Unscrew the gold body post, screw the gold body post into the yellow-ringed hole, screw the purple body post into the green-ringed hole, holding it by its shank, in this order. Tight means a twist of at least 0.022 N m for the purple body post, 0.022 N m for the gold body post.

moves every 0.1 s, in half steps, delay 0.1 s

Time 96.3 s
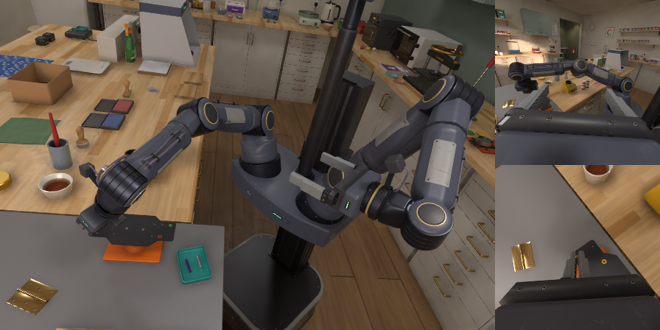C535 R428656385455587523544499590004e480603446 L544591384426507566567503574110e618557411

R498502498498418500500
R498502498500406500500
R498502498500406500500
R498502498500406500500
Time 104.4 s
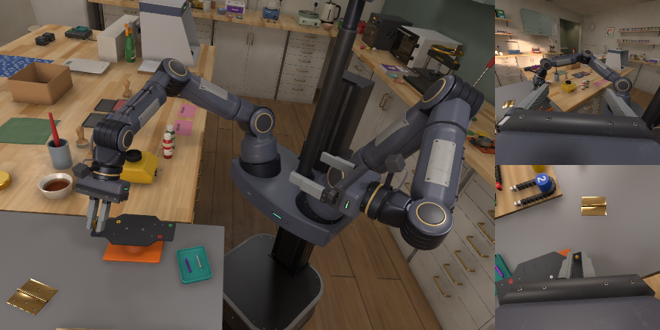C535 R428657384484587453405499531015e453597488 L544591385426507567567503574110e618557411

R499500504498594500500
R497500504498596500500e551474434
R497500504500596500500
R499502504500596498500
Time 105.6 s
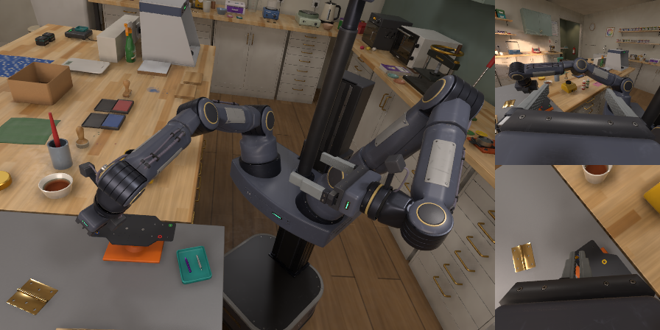C535 R428656385456587524549500587005e480604445 L544591384426507566567503574110e618557411

R500500502500498500500
R500500502500482500500
R500500502500462500500
R498500500500436500500
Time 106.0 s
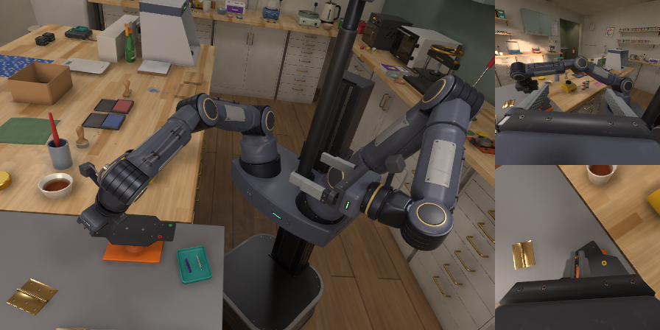C535 R428656385454587520541500591005e479602447 L544591384426507566567503574110e618557411

R498500500500416500500e460434584
R500500498500410500500
R500500498502406500500
R500502498502406500500
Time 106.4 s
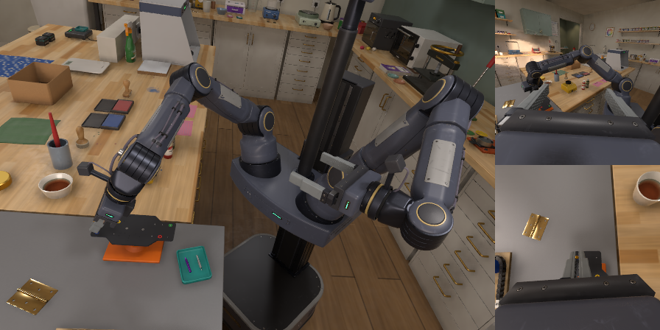C535 R427657385451587490480500598005e472589463 L544591385426507567567503574110e618557411

R502502498500406500500e451498578
R502502498502408500500
R504502501502406500500
R504502501500406500500e444556553
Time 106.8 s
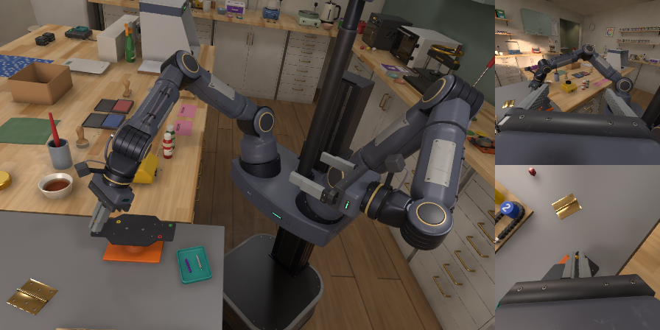C535 R428657384470587460421500561005e462587481 L544591385426507566567503574110e618557411

R504500501500408500500
R504500501500406502500
R504500501500406502500
R504500501500408502500
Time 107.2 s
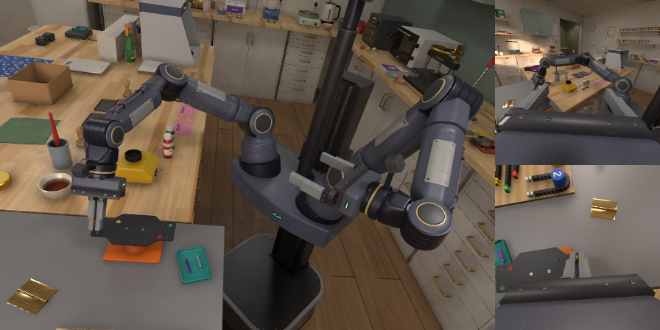C535 R429656384503587450400500495005e451601488 L543591385426507566567503574110e618557411

R504500501498410502500
R504500501498424502500
R502500500498442502510
R502502500500470502500
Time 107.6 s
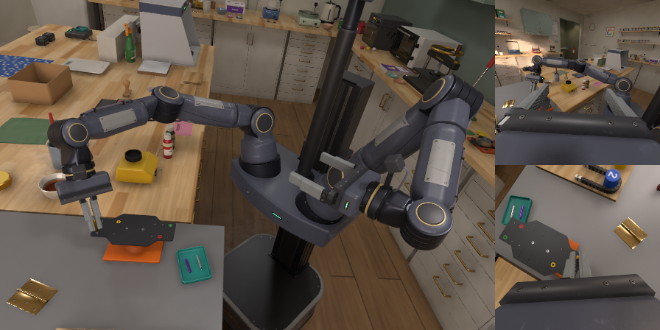C535 R429656384531587461421501438005e452613475 L543591385426507566567503574110e618557411

R502502500500490500500
hold
R500502502
hold
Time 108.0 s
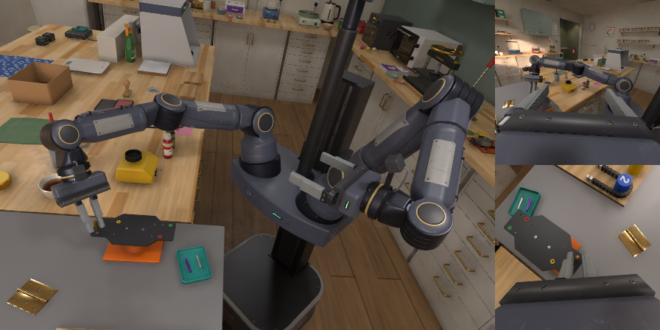C535 R429657384535587464427501431015e455616468 L544591385426507566567503574110e618557411

hold
hold
R500500500500520502500
R500500500500542502500e469484568
R498500502498566500500
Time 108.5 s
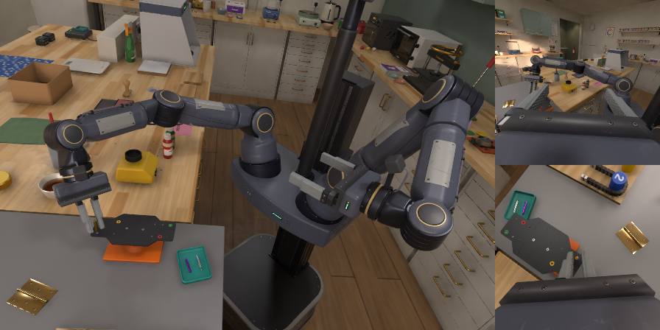C535 R429657384530587461420500439015e453615471 L544591384426507566567503574110e618557411

R498498500498584500500
R500498502500592500500
R500500502500594500500
R500502502498596500500
